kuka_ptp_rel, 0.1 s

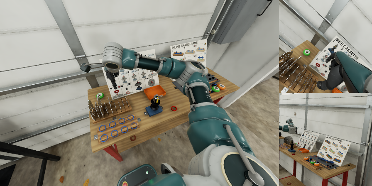R joints 84 37 -72 111 57 -90 63, 555 -44 222, 0 0 -100, 100 9 0, 47, tips 15 4 124, 15 89 125, 6 43 74, -10 41 66, -22 39 60. Torso joints 706. Base. Head -23 48. Camera 127 -31 576, 62 -26 -74, -39 -92 0

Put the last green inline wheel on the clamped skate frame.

GRIP(47.6)
SET_base({forward 1.1, left 17.1, turn_left -0.04})
